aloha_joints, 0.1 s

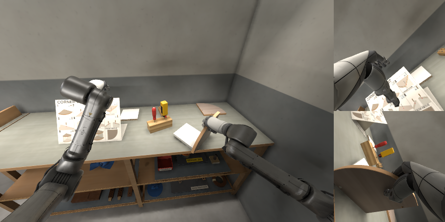R joints 14 55 -23 125 17 -47 9, 648 -321 152, 63 -18 -75, 65 65 39, 12, tips 16 37 133, 24 64 135, 6 65 137, -11 68 133. L joints 48 23 -11 114 2 -94 21, 731 254 347, 51 18 -84, -86 4 -51, 104, tips 9 10 133, 25 -112 135, 6 -113 135, -11 -113 131. Torso joints 712. Base. Head -7 32. Camera 144 -12 612, 84 -10 -53, -11 -99 0
[0.841, 0.407, -0.194, 1.989, 0.029, -1.640, 0.363, 1.00, 0.009, 0.010, 0.133, 0.025, -0.112, 0.135, 0.006, -0.113, 0.135, -0.011, -0.113, 0.131, 0.252, 0.963, -0.399, 2.182, 0.302, -0.813, 0.156, 0.11, 0.016, 0.037, 0.133, 0.024, 0.064, 0.135, 0.006, 0.065, 0.137, -0.011, 0.068, 0.133, 0.712, 0.000, 0.000, 0.000, -0.114, 0.560]

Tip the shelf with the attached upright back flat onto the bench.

[0.842, 0.406, -0.194, 1.988, 0.029, -1.640, 0.363, 1.00, 0.008, 0.010, 0.133, 0.025, -0.112, 0.135, 0.007, -0.113, 0.135, -0.011, -0.113, 0.131, 0.220, 0.850, -0.402, 2.201, 0.178, -0.802, 0.176, 0.00, 0.020, 0.080, 0.110, 0.021, 0.036, 0.122, 0.006, 0.047, 0.127, -0.011, 0.055, 0.128, 0.712, 0.000, 0.000, 0.001, -0.113, 0.560]
